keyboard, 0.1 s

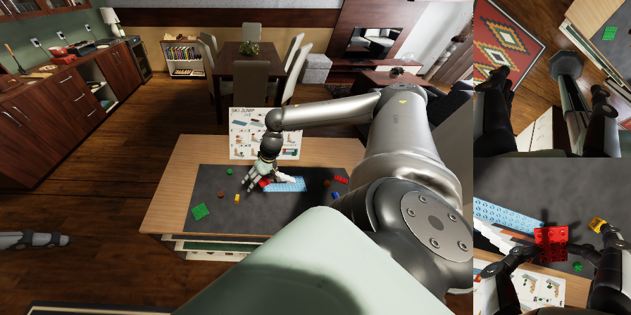R 116 597 404, -2 100 0, -90 -2 -43, 40, tips 0 -29 129, 23 82 143, 0 29 131, -23 87 141. L -372 306 36, 1 100 0, 84 -1 54, 126, tips 0 76 145, 23 -74 147, 0 -74 147, -23 -74 147. Base. Head -33 48. Camera 723, 0 74 67, 100 0 0

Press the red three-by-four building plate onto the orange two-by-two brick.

R> d12 f2 w19 e7 x14
